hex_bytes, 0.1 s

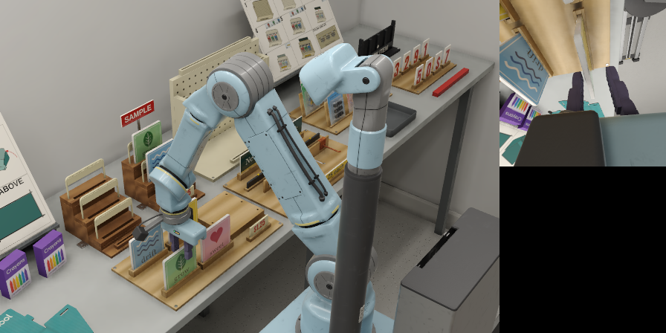R -161 1051 1249, 0 100 0, 78 0 -63, 30. Base. Camera 2017, 0 55 83, 100 -1 0

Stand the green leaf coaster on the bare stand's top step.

800800800800800800955800800800
